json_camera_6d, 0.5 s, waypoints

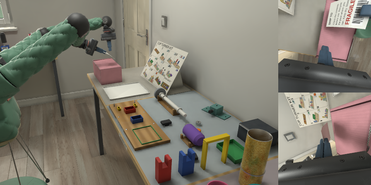R -252 -293 1726, 83 28 48, -42 89 20, 0. L -225 -333 1851, 11 98 15, -94 16 -32, 0. Base. Camera 643, -2 -92 -40
{"right": {"position": [-0.252, -0.293, 1.726], "rotation": [0.369, 0.365, -0.855, -0.418, 0.887, 0.198], "gripper": 0.000}, "left": {"position": [-0.225, -0.333, 1.851], "rotation": [0.336, 0.099, -0.937, -0.935, 0.156, -0.318], "gripper": 0.000}, "base": [0.000, 0.000, 0.000]}

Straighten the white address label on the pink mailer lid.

{"right": {"position": [-0.270, -0.301, 1.770], "rotation": [0.371, 0.365, -0.854, -0.415, 0.888, 0.199], "gripper": 0.003}, "left": {"position": [-0.225, -0.333, 1.851], "rotation": [0.336, 0.100, -0.937, -0.935, 0.155, -0.319], "gripper": 0.000}, "base": [0.000, 0.000, 0.000]}
